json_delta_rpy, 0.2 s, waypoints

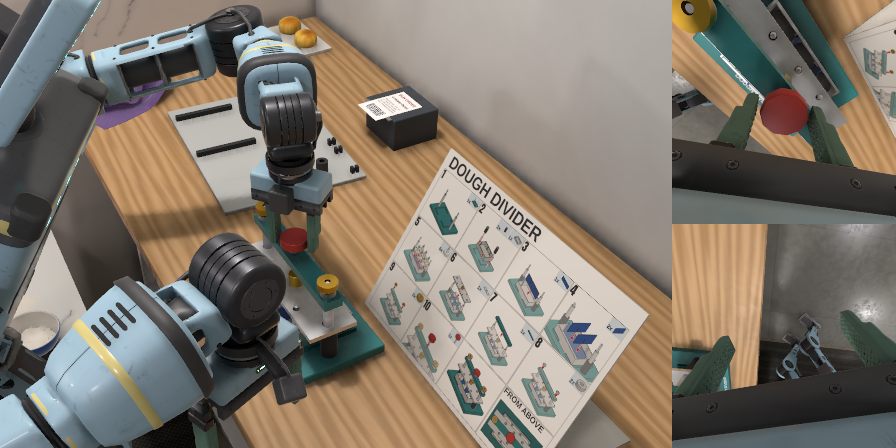R 468 -363 1058, 0 0 -100, -64 -77 0, 110. L 487 46 990, 0 -1 -100, 93 -38 0, 52. Base. Camera 577 -953 1789, -2 79 -61, 100 2 -1

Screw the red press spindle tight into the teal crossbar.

{"right": {"position": {"x": 0.0, "y": 0.0, "z": 0.3}}, "left": {"position": {"x": 0.0, "y": -0.1, "z": -0.1}, "rotation": {"roll": 0.0, "pitch": 0.0, "yaw": -0.1}, "grip": 0.40}}
